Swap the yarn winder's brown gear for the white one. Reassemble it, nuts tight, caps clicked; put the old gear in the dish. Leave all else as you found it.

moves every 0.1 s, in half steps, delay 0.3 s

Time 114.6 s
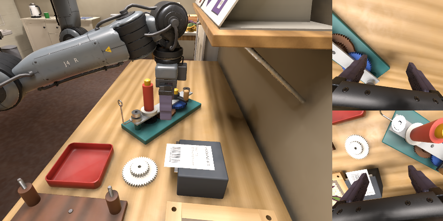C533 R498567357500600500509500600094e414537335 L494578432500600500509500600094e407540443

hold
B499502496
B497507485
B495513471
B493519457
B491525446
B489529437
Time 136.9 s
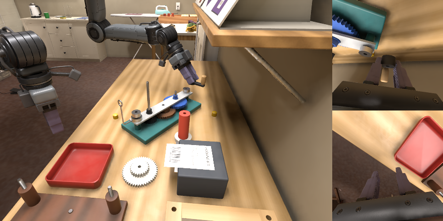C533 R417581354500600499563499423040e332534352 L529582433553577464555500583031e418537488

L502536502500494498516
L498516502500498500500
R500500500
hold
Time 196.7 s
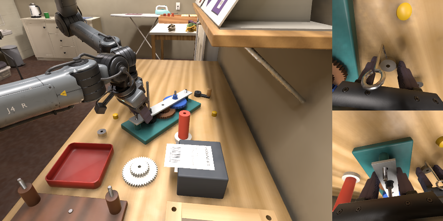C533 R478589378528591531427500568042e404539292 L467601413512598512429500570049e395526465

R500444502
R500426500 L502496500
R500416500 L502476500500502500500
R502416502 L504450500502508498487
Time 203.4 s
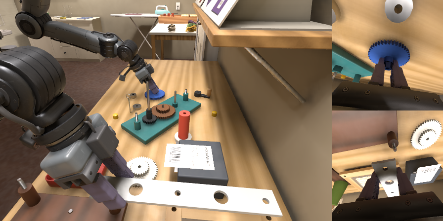C533 R478571297542591496509500600042e365530302 L486597441550586505490500599019e371524443

L500500500
hold
hold
hold
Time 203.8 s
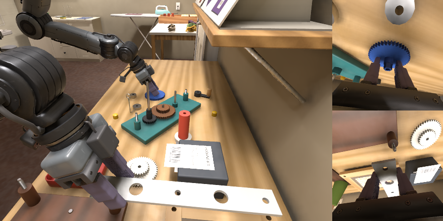C533 R478571297542591496509500600042e365530302 L486598441550586505490500599036e372524443

L500470500
L502444492500502502500
L510440456500518506500
L517446416500534510525
L523460392500536512500
L525476380500534512500
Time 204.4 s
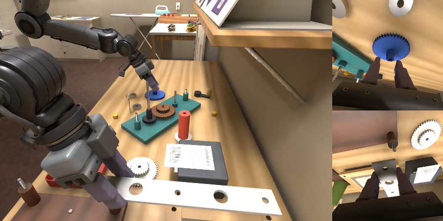C533 R478571297542591496509500600042e365530302 L486590438549587504493500600036e371524444

L527486374502532512500
L525494380502532510500
L519506404502532510500
L511516428502530510500
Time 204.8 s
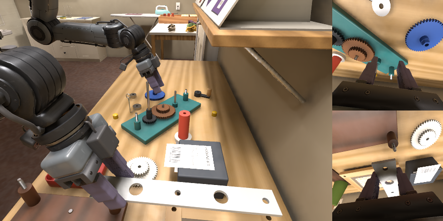C533 R478571297542591496509500600042e365530301 L491582414541591492519500598054e380529442

L506514460502518506500
L502506488500506502500
hold
hold
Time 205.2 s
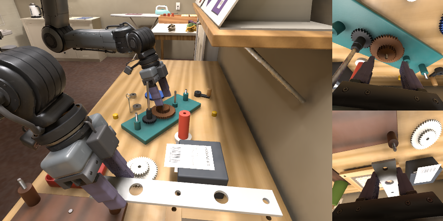C533 R479571297542591496509500600042e365530301 L495583395532594486541500591061e394536437

L500514500
L500528502
L500532502
L500530500500500500460
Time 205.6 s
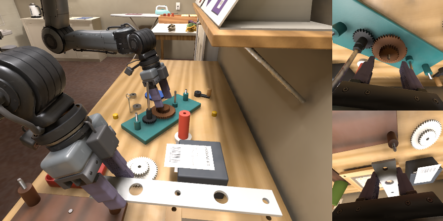C533 R478571297542591496509500600042e365530302 L495584394531594485542500591061e395536435

L500518500500500500460
L500506500500500500460
hold
L500498500500500500460
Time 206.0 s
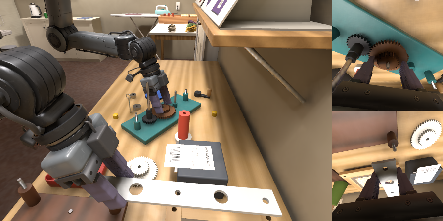C533 R478571297542591496509500600042e365530302 L495590395531594486542500591061e397536440

L500498500500500500490
L500496500500500500490
L500482500500500500490
L500466500
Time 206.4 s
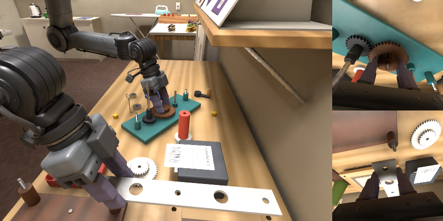C533 R478571297542591496509500600042e365530302 L495591395531594486542500591045e397536441

L500454498
L498446500
L488444510502498502500
L472448520502498506500
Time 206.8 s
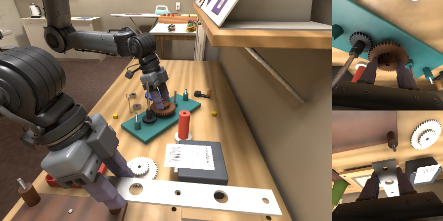C533 R478571297542591496509500600042e365530302 L495586395531594486542500591045e396536438

L440448522504496512500
L410452515508496516500
L396468491508502516500e444476520
L396488463506510514500e456478544
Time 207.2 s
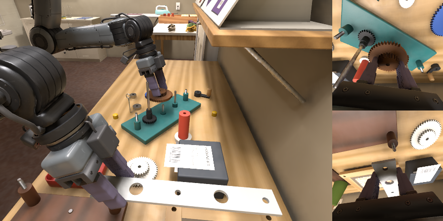C533 R479571297542591496509500600042e365530302 L490574398528595487540500591045e390536426

L405502435504520510500e485488570
L417512419502528506500e515500576
L429520407500532502500e543510562
L439526396498536500500e564518543
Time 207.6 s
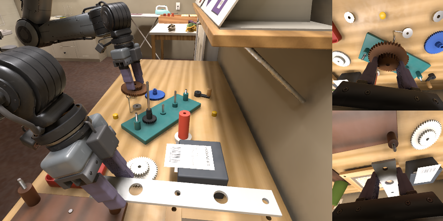C533 R478571297542591496509500600042e365530301 L468568393518598492544500590045e378531428

L449530392496542498500
L455532390492546496500
L459532392490546496500
L465534396490546496500
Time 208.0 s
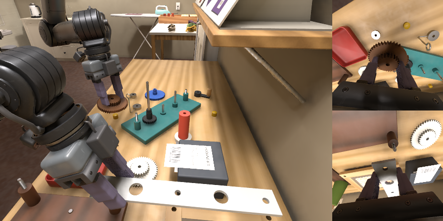C533 R479571297542591496509500600042e365530301 L454572372515598488565499576045e388533443

L467536400488546494500
L469538408488544494500
L471540432490538498500
L474538454492530500500
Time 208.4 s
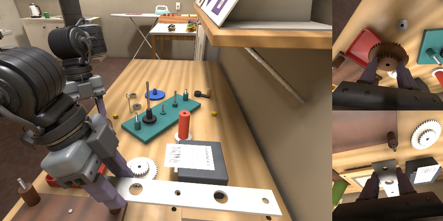C533 R478571297542591496509500600042e365530301 L447578352514597478585500553045e409538442

L482526480496516500500
hold
hold
hold
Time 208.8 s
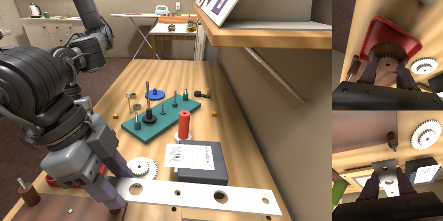C533 R478571297542591496509500600042e365530301 L441586335509594467597500526045e432538439

hold
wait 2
L502502500
hold
L500500500
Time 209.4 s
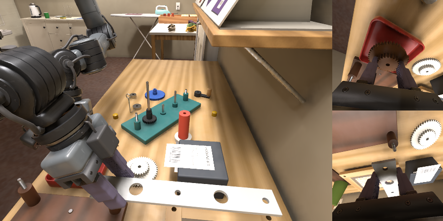C533 R478571297542591496509500600042e365530302 L440587335509594467597500525045e434537440

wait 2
L500504496
L500510492498502500500
L498526494e540490500
L500540500500500500500
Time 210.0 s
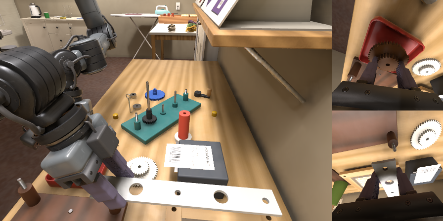C533 R478571297542591496509500600042e365530302 L440587335509594467597500525045e434537440

L502540500
L500532500500500500516
L500518500
hold
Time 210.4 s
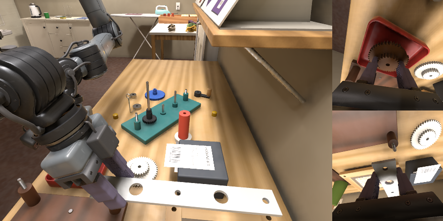C533 R478571297542591496509500600042e365530302 L440592334509594466597500525045e441535440

hold
hold
hold
L500496500
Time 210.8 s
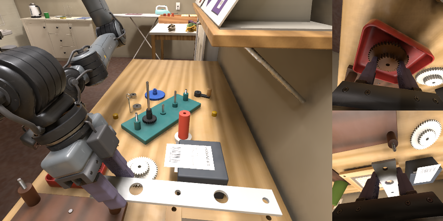C533 R479571297542591496509500600042e365530302 L440597334509594467597500525048e444535440

L500478500
L508460500500496500500
L542458496500484500500
L580466491500474500500
